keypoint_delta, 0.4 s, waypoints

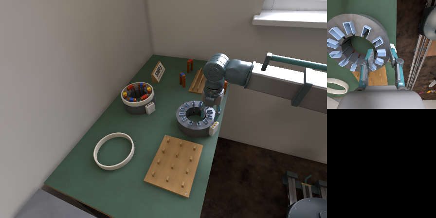R 144 548 496, 0 100 0, 89 0 -46, 41. Base. Camera 620, -6 70 71, 100 9 0

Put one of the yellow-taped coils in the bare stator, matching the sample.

R506465555508499512492499488 B500500500
